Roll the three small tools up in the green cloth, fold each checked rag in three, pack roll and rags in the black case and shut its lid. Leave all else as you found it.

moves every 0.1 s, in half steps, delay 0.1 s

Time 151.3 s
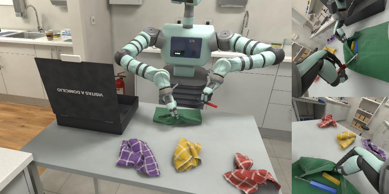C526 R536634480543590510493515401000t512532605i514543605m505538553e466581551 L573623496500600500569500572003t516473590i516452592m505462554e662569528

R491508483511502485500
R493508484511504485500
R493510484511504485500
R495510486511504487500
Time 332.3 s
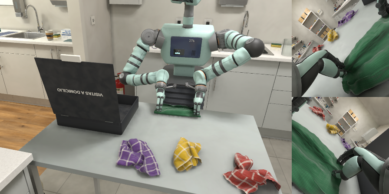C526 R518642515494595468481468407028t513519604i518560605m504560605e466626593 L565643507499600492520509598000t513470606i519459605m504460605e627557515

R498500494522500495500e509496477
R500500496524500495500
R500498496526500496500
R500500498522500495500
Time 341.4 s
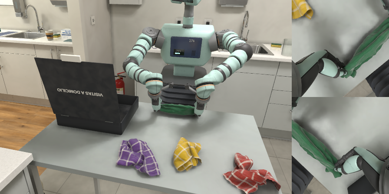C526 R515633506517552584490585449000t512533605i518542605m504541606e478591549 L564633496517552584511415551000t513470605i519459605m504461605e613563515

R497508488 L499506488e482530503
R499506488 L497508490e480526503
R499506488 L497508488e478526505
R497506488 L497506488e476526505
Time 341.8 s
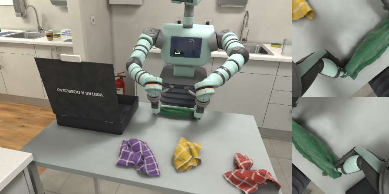C526 R515635502517551584490586450000t512533605i518542605m504541606e483591547 L563636493517551584511414550000t513470605i519459605m504461605e610568515

R499506488 L497506488e474524506
R499506488498500500500 L497508488e471524508
R499504488 L497506488498500500500e473524508
R499504490 L497506490e471522510
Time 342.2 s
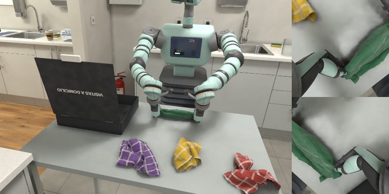C526 R514638499517552584490586449000t512533605i518542605m504541606e488590546 L562638489517552584511414551000t513470605i519459605m504461605e606573516

R499506490496500502500 L497506490496500500500e471520510
R499506490 L499506490
R498506494496500502500 L500508494496500502500
R498506498494500502500 L500506498494500502500
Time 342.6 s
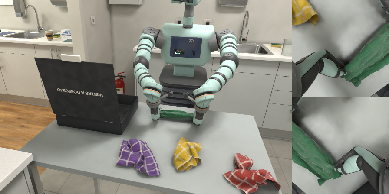C526 R514640496517554583489584447000t512533605i518542605m504541606e492588544 L561640486517554583511416552000t513470605i519459605m504461605e601576518

R500504502494500500500 L500504500
R500502504496500500500 L500502502496500502500
R500498504
hold
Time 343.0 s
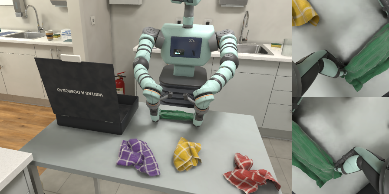C526 R513641495517556581489583445000t512533605i518542605m504541606e491589545 L561641485517556581512417555000t513470605i519459605m504461605e602576518

hold
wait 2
R500494506 L502494506
hold
hold
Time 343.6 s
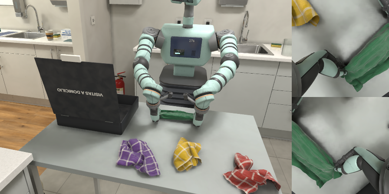C526 R513641495517556581489583445000t512533605i518542605m504541606e491589545 L561641486517556581512417555000t513470605i519459605m504461605e603576518

R502496506
hold
R500496506
hold
R502492506498500502500 L504492506498500500500
R502486508496500502500 L504488508496500500500
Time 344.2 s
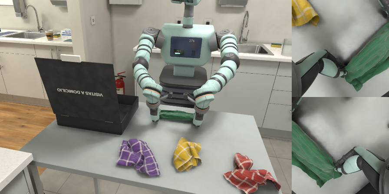C526 R513641495517556581489583445000t512533605i518542605m504541606e490589545 L561641486517556581512417555000t513470605i519459605m504461605e604575517

R501480512494500502500 L503482510494500502500
R501476514492500502500 L503476510492500502500
R501472514488500501500 L505472512488500501500
R499468514486500503500 L505468514486500503500
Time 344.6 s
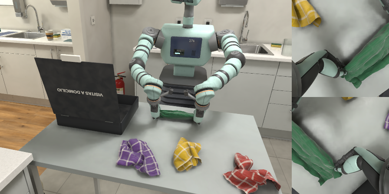C526 R514637497516561577488579440000t512533605i518542605m504541606e482592548 L561638487516561578512421560000t513470605i519459605m504461605e612570515

R501464512484500503500 L503466512484500505500
R501466510482500503500 L503466510482500505500
R499466510480500505500 L504464508480500505500
R500464508478500505500 L504464506480500505500
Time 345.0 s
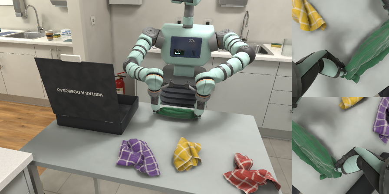C526 R514631499514572568486569429000t512532605i518541605m504541606e474591551 L562631489514572568515430570000t513470605i519459605m504461605e622562515

R500466506480500503500 L502466506480500505500
R500468504480500503500 L502468504478498505500
R500470500480500505500 L502472498478498505500
R500472496480500505500 L500472496480500505500
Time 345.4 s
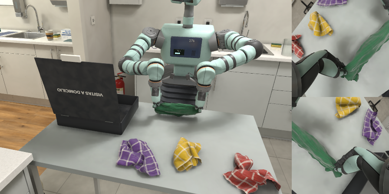C526 R514625499511583555483556419000t512532605i518541605m504541606e469591553 L562625489511583555517444581000t513470605i519459605m504461605e628556515

R498474494478500505500 L500474494480500505500
R498476494478500505500e496510506 L498476492480500505500
R498476494480500505500e498510506 L498476494478500505500
R498476494480500503500e498506506 L498476494478500505500
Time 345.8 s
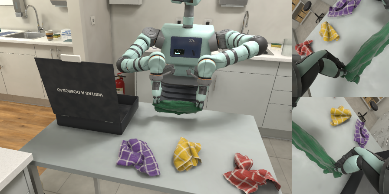C526 R513620497508591540482541411000t512532605i518541605m504541606e467592555 L562620486508591541518459589000t513470605i519459605m504461605e632552516

R498478494482500503500e498504506 L498478494482500503500
R498482496484500503500e498504502 L500482496486500503500
R498486498488500503500e498504502 L500486498490500503500
R500490498492500502500 L500490498492500502500
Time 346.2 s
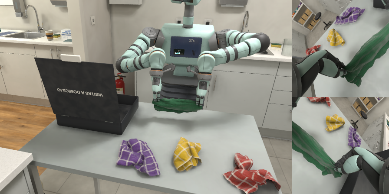C526 R513616495506596527481528406000t512532605i518541605m504541606e466592556 L561616485505596528519471594000t513470605i519459605m504461605e634550517

R500492500 L500492498
hold
hold
hold
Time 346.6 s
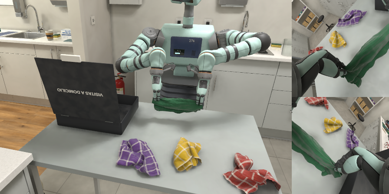C526 R513615494506597525481526405000t512532605i518541605m504541606e466592556 L561615484505597526519474595000t513470605i519459605m504461605e634550517

hold
hold
R500498500 L502498502
hold
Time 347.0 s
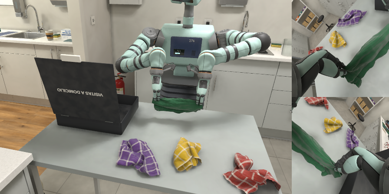C526 R513615494506597525481526405000t512532605i518541605m504541606e466592556 L561615484505597526519474595000t513470605i519459605m504461605e634550517

hold
hold
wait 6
L500498502
R500498502496500502500 L500500500496500500500
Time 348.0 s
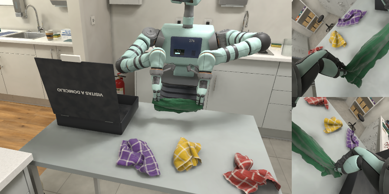C526 R513615494506597525481526405000t512532605i518541605m504541606e466592556 L561616484505597526519474595000t513470605i519459605m504461605e634550517

R500502500494500502500 L500500498492500502500
R500504498490500503500 L500502498490500503500
R500504496486500503500 L500506496486500503500
R498508496482500503500 L500508494482500503500
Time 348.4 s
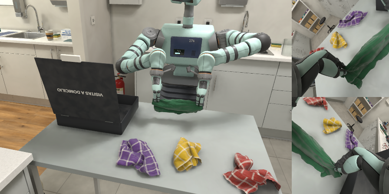C526 R512617493504598519480519404000t512532605i518541605m504541606e466595558 L561617483504598520520480596000t513470605i519459605m504461605e635551517

R498510494480500505500 L498510494480500505500
R498512496478500505500 L498512496478500505500
R500514500478500505500 L500514500478500505500
R502518508478500505500 L504518508478500505500
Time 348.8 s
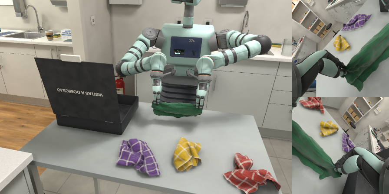C526 R512620491501600503480503402000t512532605i518541605m504541606e465600562 L560620481501600504520496598000t513470605i519459605m504461605e636554517

R503520516478500505500 L505522516478500505500
R505520522482500503500 L505520524482500503500
R506518528486500503500 L504518528486500503500
R506514532492500502500 L506514530492500502500
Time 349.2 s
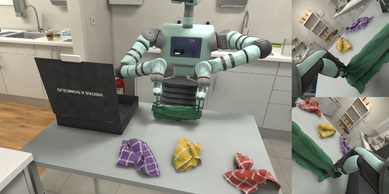C526 R513625494498599488480488403000t512532605i518541605m504541606e462606568 L561625484498599489520512597000t513470605i519459605m504461605e638559517

R506510532 L508510533
R506508534 L508508535
R508508535 L508508535
R508508535 L508508535e502502500
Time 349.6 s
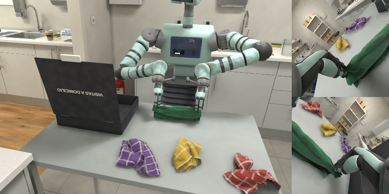C526 R514628501497599486480486403000t512532605i518541605m504541606e462610573 L563628491497599486520514597000t513470605i519459605m504461605e639562517

R508508535 L508508537
R506508534502500500500 L508506535502500500500
R506506534504500500500 L506506534504500500500
R508506535506500500500 L506508534506500498500
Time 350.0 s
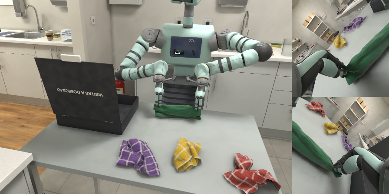C526 R516630508498599487480487403000t512532605i518541605m504541606e462613576 L564630498497599487520513597000t513470605i519459605m504461605e639563517

R508506535508500498500 L508508535506500496500
R506508534508500498500 L508508535508500498500
R506506532506500498500 L508506533508500498500
R506506528506500498500 L506504530506500498500
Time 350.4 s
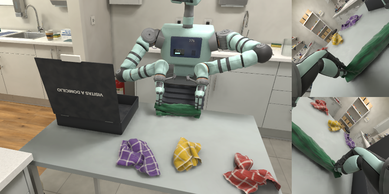C526 R517633516498600492480492402000t512532605i518541605m504541606e462616580 L566633506498600493520508598000t513470605i519459605m504461605e640564517

R505504524506500498500 L505504524506500498500
R505502520 L505502518
R503500514504500500500 L503500514
L502500508502500500500
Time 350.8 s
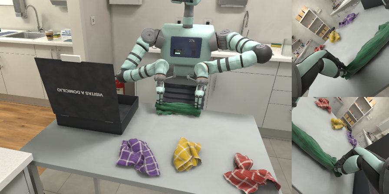C526 R518634520499600495480495402000t512532605i518541605m504541606e463618581 L567634510499600496520504598000t513470605i519459605m504461605e639565517

hold
hold
hold
R500500502502500500500 L500498502504500498500
